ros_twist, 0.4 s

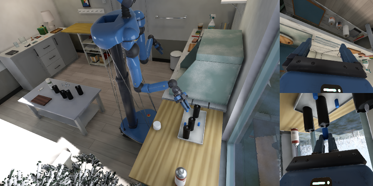R 489 -438 1060, 49 -61 -62, 78 63 0, 17. L 288 541 1050, 57 0 -82, 0 100 0, 94. Base. Camera 318 -1286 1993, -16 73 -66, 99 11 -12

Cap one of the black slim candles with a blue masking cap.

right_twist: {linear: {x: 0.000, y: 0.000, z: 0.000}, angular: {x: 0.00, y: 0.00, z: 0.00}}
right_gripper: {position: 0.009}
left_twist: {linear: {x: 0.000, y: 0.000, z: 0.000}, angular: {x: 0.00, y: 0.00, z: 0.00}}
left_gripper: {position: 0.094}
cmd_vel: {linear: {x: 0.000, y: 0.000}, angular: {z: 0.000}}
